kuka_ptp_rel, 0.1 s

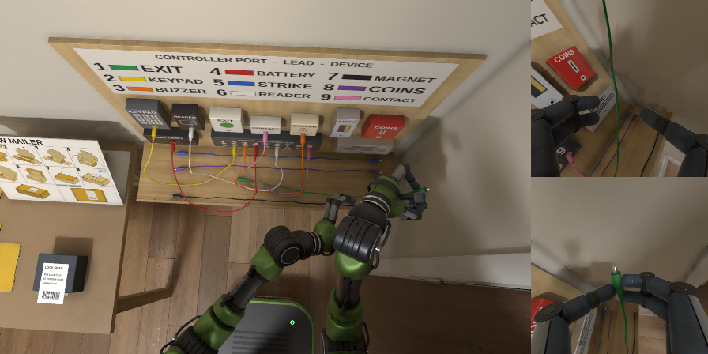R joints -4 14 128 -34 -77 143, 574 -359 384, 24 -78 -57, -97 -18 -17, 6, tips 0 -13 129, 12 10 131, -12 10 130. L joints -38 12 95 42 -63 21, 552 -248 238, 71 -68 -18, -65 -52 -56, 48, tips 0 34 130, 12 -32 131, -12 -32 131. Torso joints 691. Base. Camera 394 -37 1268, 22 3 -98, 5 -100 -2

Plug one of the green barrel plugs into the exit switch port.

R: GRIP(0.0)
L: PTP_REL {A1 -0.14, A2 2.43, A3 -3.29, A4 0.36, A5 0.27, A6 -0.53}
L: GRIP(48.5)
